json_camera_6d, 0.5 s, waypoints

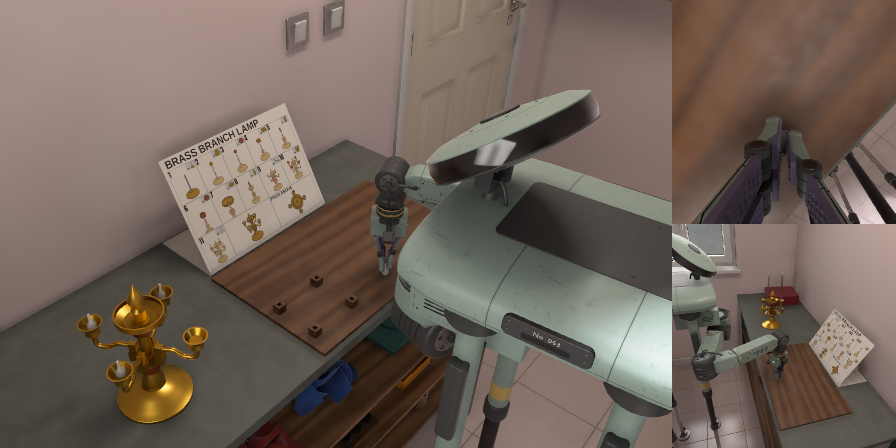R 122 91 1634, -2 80 59, 99 8 -8, 4. Base. Camera 1903, 2 -81 -59
{"arm": {"position": [0.122, 0.091, 1.634], "rotation": [0.107, -0.589, 0.801, 0.994, 0.078, -0.075], "gripper": 0.004}, "base": [0.000, 0.000, 0.000]}

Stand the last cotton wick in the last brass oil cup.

{"arm": {"position": [0.116, 0.079, 1.618], "rotation": [0.106, -0.586, 0.803, 0.994, 0.080, -0.073], "gripper": 0.000}, "base": [-0.001, 0.000, 0.000]}
